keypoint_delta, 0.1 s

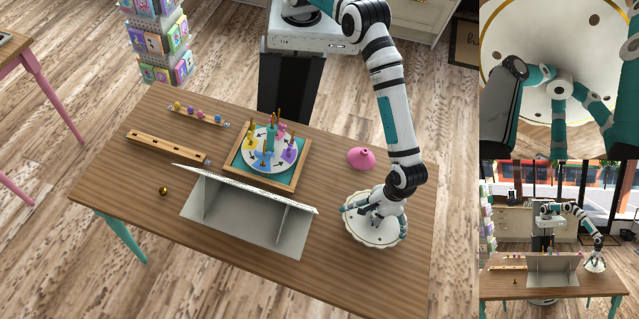R 424 996 449, 0 100 0, 47 0 88, 25, tips 0 -20 146, 100 -32 140, 12 17 146, -13 17 146, -89 -29 145. Base. Camera 1061, 0 83 55, 100 1 0

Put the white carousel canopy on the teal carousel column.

R476449521506500514493500487t500525485i500500500m487480486r514483487l500500500
